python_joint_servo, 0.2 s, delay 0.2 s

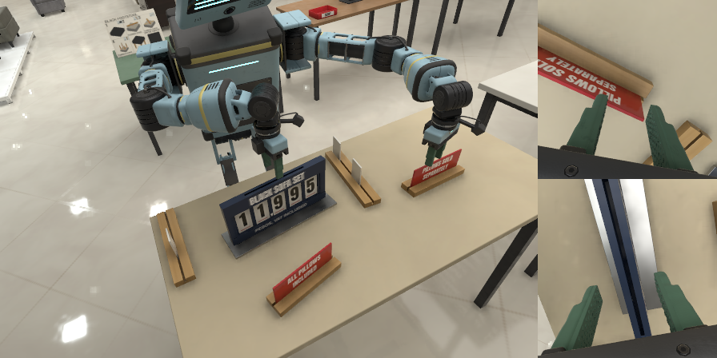R joints 117 6 -88 73 -85 94 -38, 527 11 225, 0 0 -100, 96 26 0, 54. L joints 107 52 -87 57 88 -89 -150, 583 497 144, 0 0 -100, 42 -91 0, 40. Torso joints 455. Base. Camera 1207 -120 811, -73 12 -67, 27 96 -12
right.servo_j([2.037, 0.111, -1.541, 1.277, -1.484, 1.642, -0.668])
right.gripper.move(0.054)
left.servo_j([1.861, 0.906, -1.510, 1.001, 1.532, -1.557, -2.617])
left.gripper.move(0.040)
torso.move(0.455)
base.move(0.000, 0.000, 0.000)

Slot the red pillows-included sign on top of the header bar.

right.servo_j([2.033, 0.099, -1.544, 1.249, -1.485, 1.642, -0.684])
left.servo_j([1.858, 0.887, -1.511, 0.963, 1.533, -1.555, -2.635])
base.move(0.037, 0.005, 0.051)
